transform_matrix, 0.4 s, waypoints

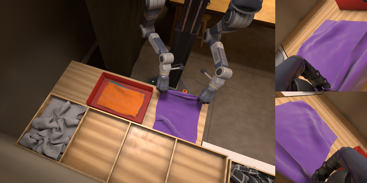R 339 -23 88, -3 -1 -100, 97 24 -3, 0, tips 15 37 126, 25 50 126, 7 52 128, -10 43 56, -22 42 51. L 327 218 89, -2 1 -100, -95 33 2, 0, tips 16 -35 125, 24 -48 125, 6 -48 124, -10 -43 56, -22 -42 51. Base. Camera 890 0 1092, -43 -17 -89, -34 94 -1
right matrix: -0.237 0.971 -0.026 0.339 0.971 0.237 -0.007 -0.023 -0.001 -0.027 -1.000 0.088; gripper: 0.000; thumb: 0.015 0.037 0.126; index: 0.025 0.050 0.126; middle: 0.007 0.052 0.128; ring: -0.010 0.043 0.056; little: -0.022 0.042 0.051
left matrix: -0.325 -0.945 -0.018 0.327 -0.946 0.325 0.008 0.218 -0.002 0.020 -1.000 0.089; gripper: 0.000; thumb: 0.016 -0.035 0.125; index: 0.024 -0.048 0.125; middle: 0.006 -0.048 0.124; ring: -0.010 -0.043 0.056; little: -0.022 -0.042 0.051
base: 0.000 0.000 0.000

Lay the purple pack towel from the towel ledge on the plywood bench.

right matrix: -0.246 0.965 -0.087 0.295 0.969 0.244 -0.031 -0.025 -0.009 -0.092 -0.996 0.054; thumb: 0.022 0.085 0.097; index: 0.017 0.028 0.114; middle: 0.003 0.026 0.110; ring: -0.010 0.044 0.056; little: -0.021 0.041 0.051
left matrix: -0.340 -0.937 -0.079 0.282 -0.940 0.339 0.029 0.218 0.000 0.084 -0.996 0.055; thumb: 0.021 -0.080 0.098; index: 0.015 -0.026 0.113; middle: 0.004 -0.030 0.111; ring: -0.011 -0.042 0.056; little: -0.021 -0.041 0.051
